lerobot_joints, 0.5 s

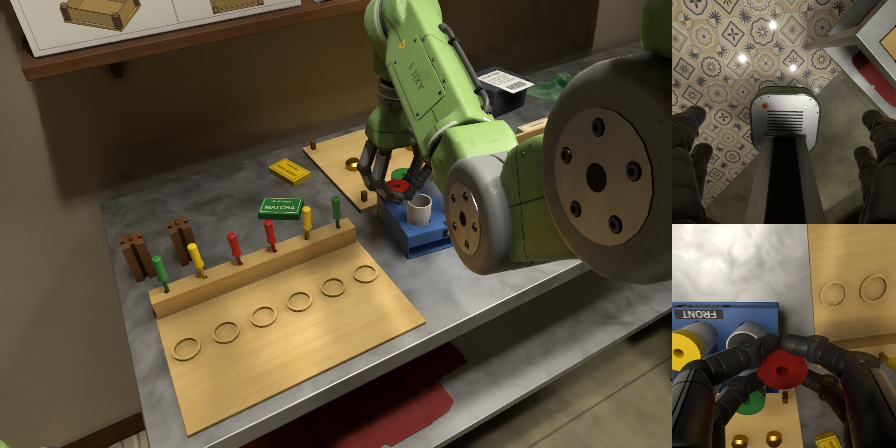R joints 55 14 20 75 126 141 27, 347 -578 125, 0 1 -100, 72 69 1, 0, tips 19 -10 142, 18 5 140, -18 20 145, -18 -22 146. L joints -31 -34 88 59 119 149 -120, 388 14 218, 0 0 -100, 0 -100 0, 126, tips 18 74 147, 18 -74 147, -18 -74 147, -18 74 147. Torso joints 808. Base. Camera 178 0 554, 34 -70 -63, -92 -39 -6
{"right_j1.pos": 55.2, "right_j2.pos": 13.7, "right_j3.pos": 20.0, "right_j4.pos": 75.5, "right_j5.pos": 126.1, "right_j6.pos": 140.5, "right_j7.pos": 27.1, "right_grip.pos": 0, "right_thumb_x.pos": 19.1, "right_thumb_y.pos": -9.9, "right_thumb_z.pos": 141.8, "right_index_x.pos": 18.4, "right_index_y.pos": 5.1, "right_index_z.pos": 140.2, "right_middle_x.pos": -18.4, "right_middle_y.pos": 19.7, "right_middle_z.pos": 145.5, "right_ring_x.pos": -18.4, "right_ring_y.pos": -22.0, "right_ring_z.pos": 146.0, "left_j1.pos": -30.6, "left_j2.pos": -34.4, "left_j3.pos": 88.0, "left_j4.pos": 59.2, "left_j5.pos": 119.4, "left_j6.pos": 148.6, "left_j7.pos": -120.0, "left_grip.pos": 100, "left_thumb_x.pos": 18.4, "left_thumb_y.pos": 74.0, "left_thumb_z.pos": 146.6, "left_index_x.pos": 18.4, "left_index_y.pos": -74.1, "left_index_z.pos": 146.5, "left_middle_x.pos": -18.4, "left_middle_y.pos": -74.1, "left_middle_z.pos": 146.5, "left_ring_x.pos": -18.4, "left_ring_y.pos": 74.1, "left_ring_z.pos": 146.5, "t1.pos": 808.1, "forward.pos": 0.0, "left.pos": 0.0, "turn_left.pos": 0.0}

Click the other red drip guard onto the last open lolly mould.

{"right_j1.pos": 60.2, "right_j2.pos": 15.9, "right_j3.pos": 17.2, "right_j4.pos": 73.4, "right_j5.pos": 129.9, "right_j6.pos": 135.0, "right_j7.pos": 27.2, "right_grip.pos": 0, "right_thumb_x.pos": 18.1, "right_thumb_y.pos": -9.7, "right_thumb_z.pos": 142.1, "right_index_x.pos": 18.4, "right_index_y.pos": 3.4, "right_index_z.pos": 140.0, "right_middle_x.pos": -18.4, "right_middle_y.pos": 1.3, "right_middle_z.pos": 138.7, "right_ring_x.pos": -18.4, "right_ring_y.pos": -1.3, "right_ring_z.pos": 138.7, "left_j1.pos": -30.5, "left_j2.pos": -34.4, "left_j3.pos": 88.0, "left_j4.pos": 59.2, "left_j5.pos": 119.4, "left_j6.pos": 148.5, "left_j7.pos": -120.1, "left_grip.pos": 100, "left_thumb_x.pos": 18.4, "left_thumb_y.pos": 74.0, "left_thumb_z.pos": 146.6, "left_index_x.pos": 18.4, "left_index_y.pos": -74.1, "left_index_z.pos": 146.5, "left_middle_x.pos": -18.4, "left_middle_y.pos": -74.1, "left_middle_z.pos": 146.5, "left_ring_x.pos": -18.4, "left_ring_y.pos": 74.1, "left_ring_z.pos": 146.5, "t1.pos": 808.1, "forward.pos": 0.1, "left.pos": 0.0, "turn_left.pos": 0.0}
